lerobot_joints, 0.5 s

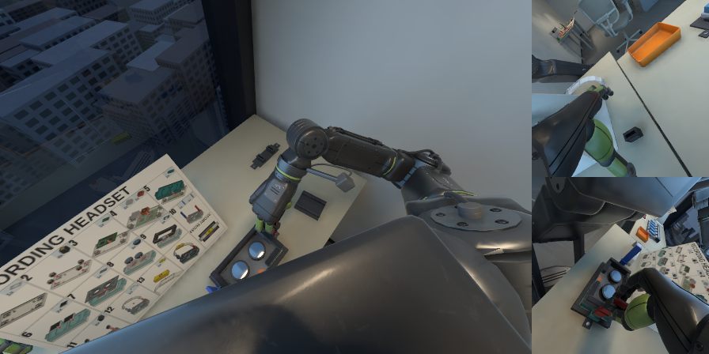R joints 38 46 -48 135 93 -85 -43, 228 -94 161, -3 1 -100, -49 87 3, 13, tips 15 33 124, 23 61 126, 6 61 125, -10 42 56, -22 41 51. L joints 47 88 -74 84 106 -96 -159, 229 541 76, 2 0 -100, 88 48 2, 96, tips 15 35 107, 21 -129 108, 4 -130 109, -12 -130 105, -30 -122 87. Torso joints 447. Base. Head -20 58. Camera 86 -22 622, 50 -18 -85, -34 -94 0
{"right_j1.pos": 37.5, "right_j2.pos": 45.8, "right_j3.pos": -48.4, "right_j4.pos": 135.3, "right_j5.pos": 92.5, "right_j6.pos": -85.3, "right_j7.pos": -42.9, "right_grip.pos": 14, "right_thumb_x.pos": 15.2, "right_thumb_y.pos": 33.1, "right_thumb_z.pos": 124.2, "right_index_x.pos": 23.4, "right_index_y.pos": 61.0, "right_index_z.pos": 125.7, "right_middle_x.pos": 6.4, "right_middle_y.pos": 61.4, "right_middle_z.pos": 125.1, "right_ring_x.pos": -9.9, "right_ring_y.pos": 42.2, "right_ring_z.pos": 56.0, "right_little_x.pos": -21.7, "right_little_y.pos": 41.3, "right_little_z.pos": 50.9, "left_j1.pos": 47.0, "left_j2.pos": 88.0, "left_j3.pos": -74.4, "left_j4.pos": 83.9, "left_j5.pos": 105.8, "left_j6.pos": -96.0, "left_j7.pos": -158.8, "left_grip.pos": 100, "left_thumb_x.pos": 15.1, "left_thumb_y.pos": 35.4, "left_thumb_z.pos": 107.2, "left_index_x.pos": 21.2, "left_index_y.pos": -128.9, "left_index_z.pos": 107.7, "left_middle_x.pos": 4.3, "left_middle_y.pos": -129.6, "left_middle_z.pos": 108.6, "left_ring_x.pos": -12.2, "left_ring_y.pos": -130.1, "left_ring_z.pos": 105.0, "left_little_x.pos": -29.9, "left_little_y.pos": -122.3, "left_little_z.pos": 86.8, "t1.pos": 447.1, "forward.pos": 0.0, "left.pos": 0.0, "turn_left.pos": 0.0, "pan.pos": -19.9, "tilt.pos": 57.9}

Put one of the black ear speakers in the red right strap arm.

{"right_j1.pos": 33.0, "right_j2.pos": 46.6, "right_j3.pos": -50.9, "right_j4.pos": 132.9, "right_j5.pos": 87.5, "right_j6.pos": -82.5, "right_j7.pos": -48.1, "right_grip.pos": 0, "right_thumb_x.pos": 16.1, "right_thumb_y.pos": 41.1, "right_thumb_z.pos": 121.9, "right_index_x.pos": 22.8, "right_index_y.pos": 56.9, "right_index_z.pos": 124.5, "right_middle_x.pos": 6.2, "right_middle_y.pos": 58.3, "right_middle_z.pos": 124.0, "right_ring_x.pos": -10.0, "right_ring_y.pos": 42.5, "right_ring_z.pos": 55.9, "right_little_x.pos": -20.9, "right_little_y.pos": 40.4, "right_little_z.pos": 51.4, "left_j1.pos": 47.0, "left_j2.pos": 88.0, "left_j3.pos": -74.4, "left_j4.pos": 83.9, "left_j5.pos": 105.8, "left_j6.pos": -96.0, "left_j7.pos": -158.8, "left_grip.pos": 100, "left_thumb_x.pos": 15.0, "left_thumb_y.pos": 35.9, "left_thumb_z.pos": 106.4, "left_index_x.pos": 21.2, "left_index_y.pos": -128.9, "left_index_z.pos": 107.8, "left_middle_x.pos": 4.0, "left_middle_y.pos": -129.5, "left_middle_z.pos": 109.0, "left_ring_x.pos": -12.2, "left_ring_y.pos": -129.5, "left_ring_z.pos": 105.6, "left_little_x.pos": -30.6, "left_little_y.pos": -124.1, "left_little_z.pos": 84.6, "t1.pos": 447.1, "forward.pos": -0.1, "left.pos": 0.0, "turn_left.pos": 0.0, "pan.pos": -19.8, "tilt.pos": 57.9}
